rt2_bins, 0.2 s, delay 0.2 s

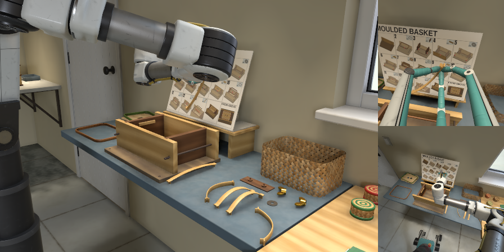R 708 -77 320, 95 1 -32, -13 -90 -42, 0, tips 0 -8 199, 4 4 199, -4 4 199. Base. Camera -230 -888 483, 69 66 -28, 69 -72 0

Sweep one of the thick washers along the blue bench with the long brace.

0 128 128 128 128 128 128 247 128 128 128 128 128 128 128 128 128 128 128 128
